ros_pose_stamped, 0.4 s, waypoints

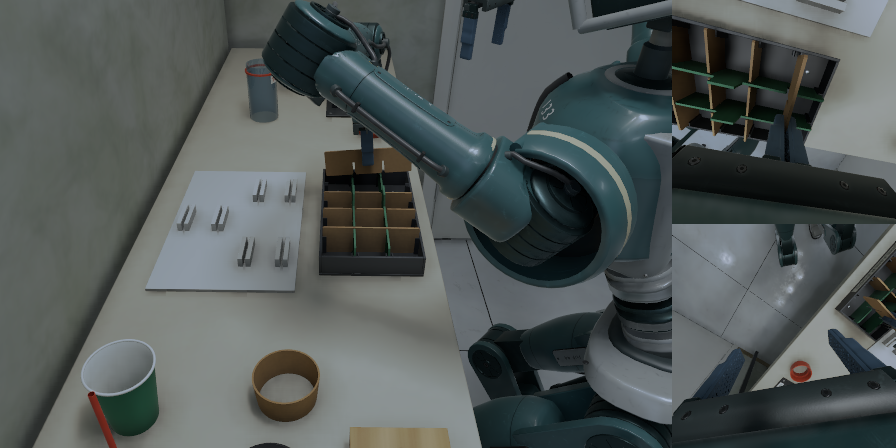R 360 -210 252, 0 0 -100, 0 100 0, 110. L 426 43 90, -7 -5 -100, 65 -76 0, 2. Base. Camera -107 754 573, 53 -62 -58, -76 -66 1
right_pose: {position: {x: 0.3596, y: -0.2101, z: 0.2515}, orientation: {x: 0.000, y: 1.000, z: 0.000, w: 0.000}}
right_gripper: {position: 0.1100}
left_pose: {position: {x: 0.4260, y: 0.0427, z: 0.0902}, orientation: {x: 0.937, y: 0.345, z: -0.041, w: 0.014}}
left_gripper: {position: 0.0024}
base: {forward: 0.0000, left: 0.0000, turn_left: 0.000}

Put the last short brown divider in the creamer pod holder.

left_pose: {position: {x: 0.4261, y: 0.0441, z: 0.0731}, orientation: {x: 0.939, y: 0.340, z: -0.041, w: 0.013}}
left_gripper: {position: 0.0000}
base: {forward: -0.0001, left: 0.0000, turn_left: 0.000}
